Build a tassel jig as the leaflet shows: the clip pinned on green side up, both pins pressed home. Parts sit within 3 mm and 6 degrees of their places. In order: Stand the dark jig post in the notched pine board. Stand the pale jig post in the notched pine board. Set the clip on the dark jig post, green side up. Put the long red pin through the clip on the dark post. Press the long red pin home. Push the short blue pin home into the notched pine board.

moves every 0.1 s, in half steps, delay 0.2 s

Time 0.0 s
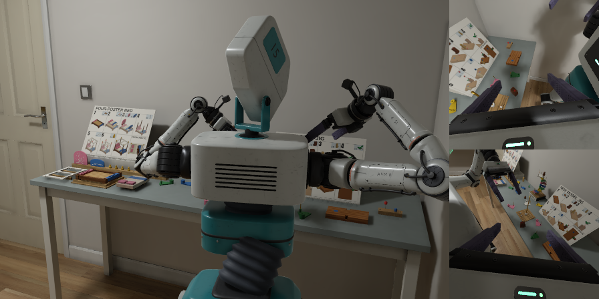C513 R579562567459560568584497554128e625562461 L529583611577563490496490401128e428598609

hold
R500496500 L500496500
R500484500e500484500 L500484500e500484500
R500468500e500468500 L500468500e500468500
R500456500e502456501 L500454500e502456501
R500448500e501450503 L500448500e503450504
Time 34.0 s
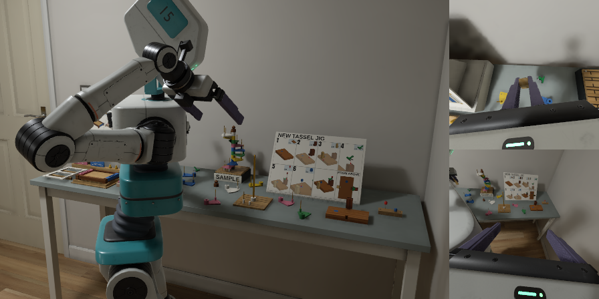C513 R498537514548560564581497442128e417537431 L444616765511581557598500482021e383565673

L583460418497520501500e511498510
L584460416498520499500
L582460415498520499500
L579462413498520499500
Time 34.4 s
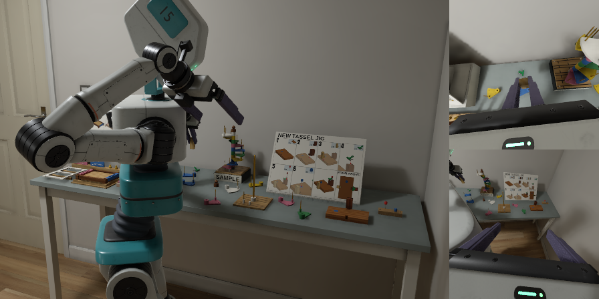C513 R498537514548560564581497442128e417538431 L461606747518581555595501468021e384564674

L577462413498518499500e533490524
L577460413497518501500e545488530
L575460412500520500500e552486529
L573462411500520500500e552482529
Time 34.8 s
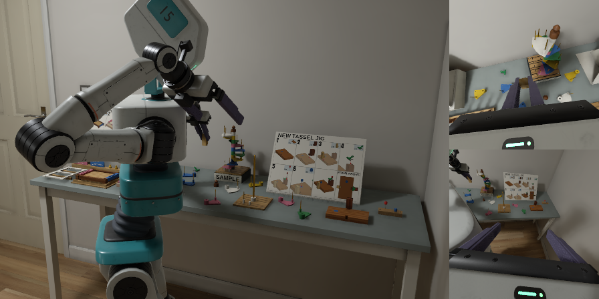C513 R498537514548560564581497442128e417538431 L480596726527582551588500453021e392560680

L572462410498518499500
L571462407498518499500
L569462406500520500500
L569462406500520500500
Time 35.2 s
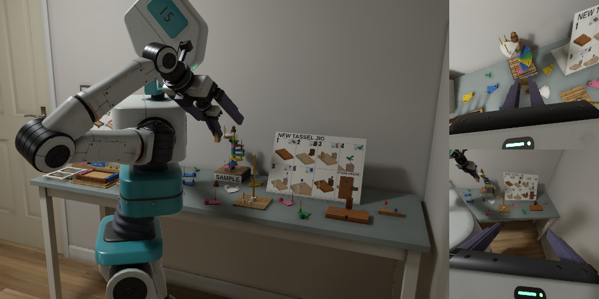C513 R498537514548560564581497442128e417538431 L496587706534582547581500441021e405555687

L567462406500520500500
L565462405500520500500
L563462404498520499500e590454503
L562464401498520499500e588448496
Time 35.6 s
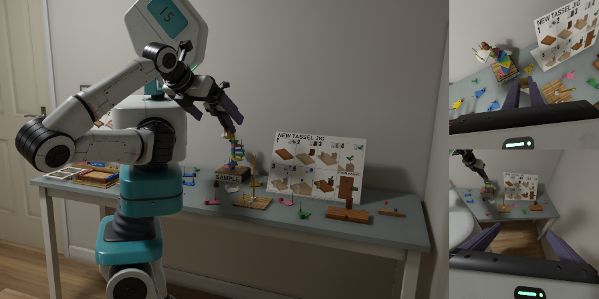C513 R498537514548560564581497442128e417538431 L509580687540581542573500431021e419549690

L559464400500520500500
L555464398500520500500
L552462396498520499500
L545464395498520499500
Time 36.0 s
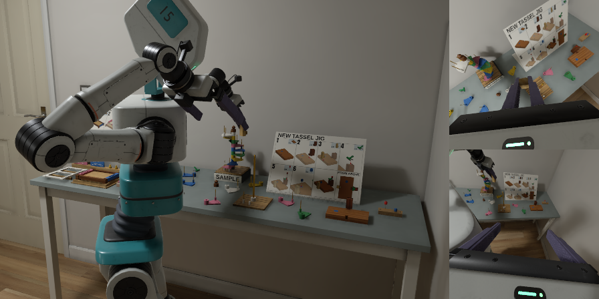C513 R498537514548560564581497442128e417538431 L523571665545582536562501421021e439538690

L530468399498520499500e562456467
L515474408500520500500
L503480424500516500500
L496486438498512499500
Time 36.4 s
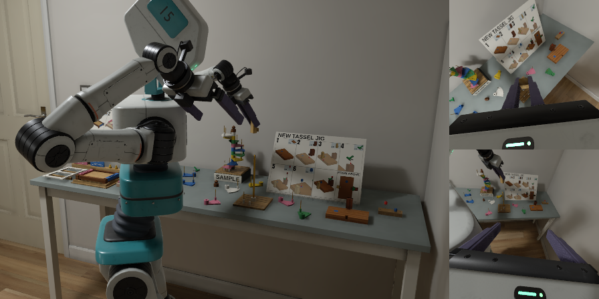C513 R499537514548560564581497442128e417538431 L532564643550582529549500413021e457528683

L496490458498510499500
L497494474
L500496487500504500500
L502498496500502500500
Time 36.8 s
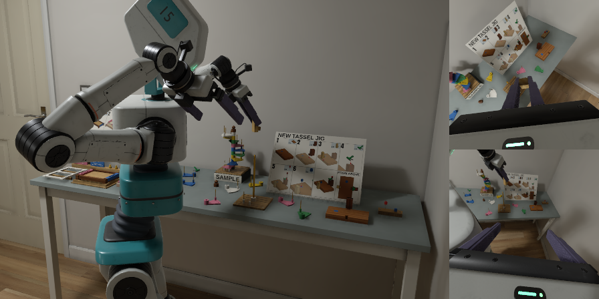C513 R498537514548560564581497442128e417538431 L532560628553582523540500408021e464523678

hold
hold
B501500499
B508500490
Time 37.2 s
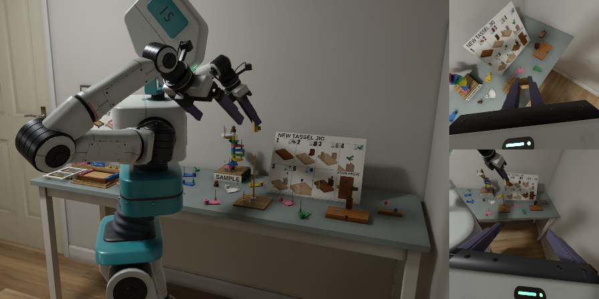C513 R498537514548560564581497442128e417538431 L532560627553582522539500408021e464523677

B520500474
L504502500 B533499457
R507502499 L507504499 B543498445
B548497439
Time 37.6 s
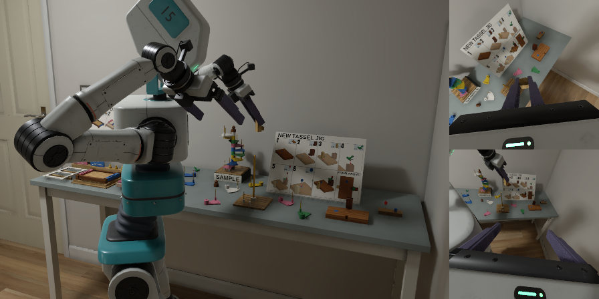C513 R500537512550560562579497439128e416538433 L538559624554581520535500406021e472523677

L502500496 B547497439
R498500499 B542498446
B532499458
L496498503 B519499475
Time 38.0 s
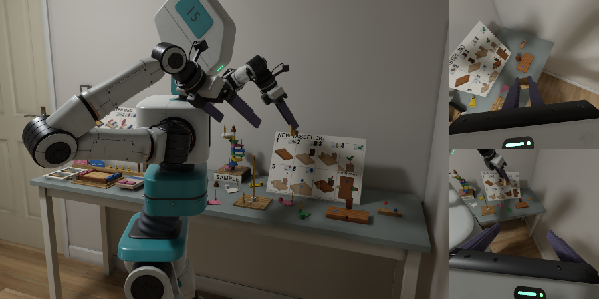C513 R513537503560560552567497426128e415538440 L570560607556582511518500402021e514522670

hold
R495498502 L494496504
hold
R502500501
